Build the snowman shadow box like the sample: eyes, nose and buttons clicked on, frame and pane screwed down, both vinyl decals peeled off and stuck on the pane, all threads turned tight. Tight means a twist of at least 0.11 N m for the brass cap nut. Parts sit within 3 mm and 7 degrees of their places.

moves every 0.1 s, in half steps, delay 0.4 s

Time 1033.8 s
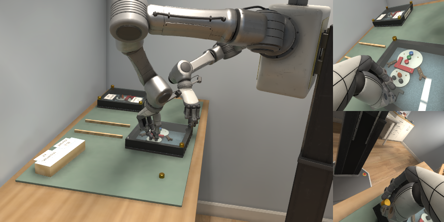C520 R536642600500600500524500403010t516537634i526563636m506563635r489545562e586571681 L498641560525597502564485425005t517460635i526439636m507439635r489457571e478525486

Rt500504499i499498499m500498499r500500501
R499498498500498500500t500499500i500501500m500501500
R499496498500492500500r500499500
R500496500500478500500m500501500
R499498498500450500500t500500499i500501500m500501500
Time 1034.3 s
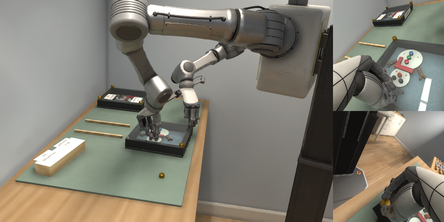C520 R536642600500600500521500402011t516537634i526564635m506564635r489546561e586571681 L498641560525597502564485425005t517460635i526439636m507439635r489457571e478525487

R499500498502422499500t500498500i500503500m500503500
R499500498503410501500t499496500i500504500m500504500
R499502498500414500500i500502500m500503500
R501502497502446499500t500498500i500502500m500502500r500499504
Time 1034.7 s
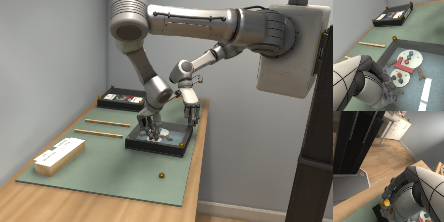C520 R536642600500600499541499409014t516536634i526566635m506566635r489545561e581571678 L498641560525597502564485425005t517460635i526439636m507439635r489457571e478525486

R502500499502482499500r500499506
Rt500499501i499501500r500499506
Rr500499506
Rt500500501i499498500m501498500r500499505
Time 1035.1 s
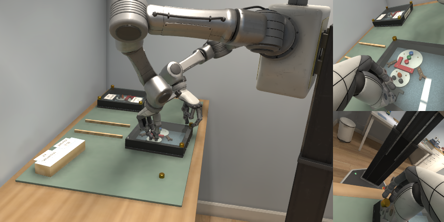C520 R536642600500600499584500445021t516532634i526569635m506569635r489545561e568569669 L498641560525597502564485425005t517460635i526439636m507439635r489457571e478525487

R500500500t501504500i500495500m501495500
Rt501505500i500495500r500500502
Rt501506500i500495500m500495500
Rt501505500i500499500m499500500
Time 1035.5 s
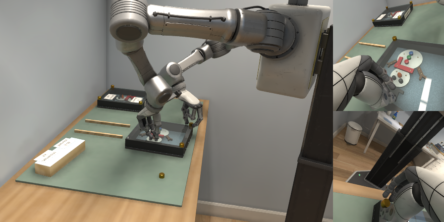C520 R536642600500600500584500446022t515532634i525570635m506569635r489543569e567568669 L498641560525597502564485425005t517460635i526439636m507439635r489457571e478525486

Rt501505500
Rt500505498i499496498m500496498 Lm502480507
Rt501512496i499491497m500492497r500500497
Rt502518493i498488496m500489496
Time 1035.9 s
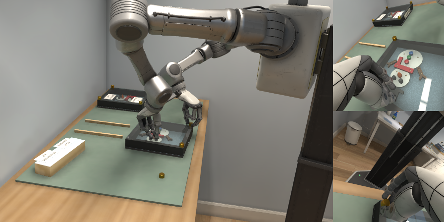C520 R536642600500600500584500446014t516536635i526566636m507566636r489543571e567568669 L498641560525597502564485425005t517460635i526439636m507439635r489457571e478525486

Rt502519493r500500497
R500500500500504500500t502519493r500500497 Lm501480507
R501500502500522500500t502519493r500500497
R501500502500542500500t501518493i498489496r500500497
R503500501500562500500t501518493r500501497
R503500501500576500500t501518493r500501497
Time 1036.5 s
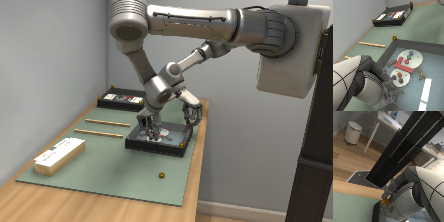C520 R536642600500600500584500446010t517538634i526565635m507564635r489544568e567568669 L498641560525597502564485425005t517460635i526439636m507439635r489457571e478525486

R502500503498578501500t502519493r500501497
R501498502498570501500t502519493r500501497 Lm501480507
R503498501498542501500t501519494
Rt502519494r500501498
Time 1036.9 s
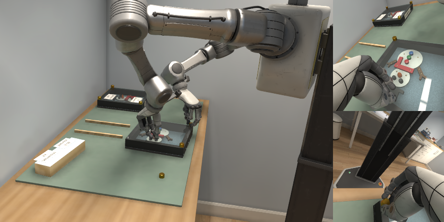C520 R536642600500600501558500419009t517538634i526564635m507563635r489544564e577571676 L498641560525597502564485425005t517460635i526439636m507439635r489457571e478525486

Rt502519493r500501499
Rt502519493
Rt501514495i498492498m500494497
R500498500t500505498i499497499m500498499
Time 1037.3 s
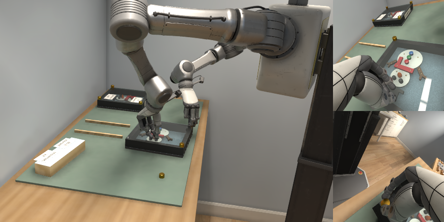C520 R536642600500600500522500402009t517538634i526564635m507563635r489545561e586571681 L498641560525597502564485425005t517460635i526439636m507439635r489457571e478525486

Rt500499500i500501500m500501500
hold
Rt500499500i500501500
Ri500501500m500501500
Rt500497500i500503500m500503500
Rt499495500i499505500m500506500r500498503
Rr500499506
Ri499502500m500503500r500499507
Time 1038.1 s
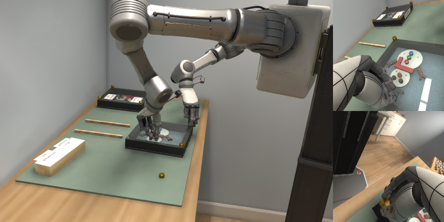C520 R536642600500600500522500402014t516536634i527567636m507565635r489546560e586571681 L498641560525597502564485425005t517460635i526439636m507439635r489457571e478525486

Ri500499500r500499506
R500498500500492500500i500499500m500499500r500499505
R500498500500478500500r500499504
R499498498500450500500
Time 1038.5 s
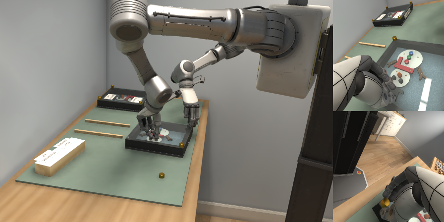C520 R536642600500600500522500402024t515531634i526571636m507571635r489545565e586571681 L498641560525597502564485425005t517460635i526439636m507439635r489457571e478525486

R499498498502422499500
R498502497502410499500
R501502497500414500500
R502500499500446500500
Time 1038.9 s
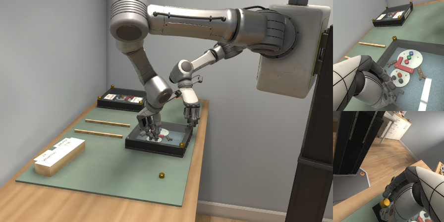C520 R536642600500600499541499409023t515531634i526570635m507570635r489543571e581571678 L498641560525597502564485425005t517460635i526439636m507439635r489457571e478525486

R500500500502482499500
hold
hold
Rt500502500i500498500m500498500 Lm501480508
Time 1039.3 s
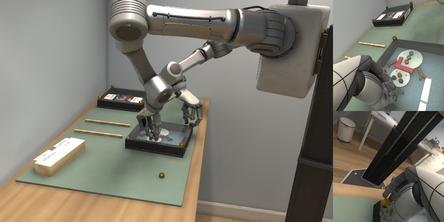C520 R536642600500600499583500445023t515531634i526570635m507570635r489543571e568568669 L498641560525597502564485425005t517460635i526439636m507439635r489457571e478525487

Rt501505500i500495500m500495500
R502500499i500495500m500495500
Rt501505500i500494500m500494500
Rt501504500i499500500m500499500
Rt501504500
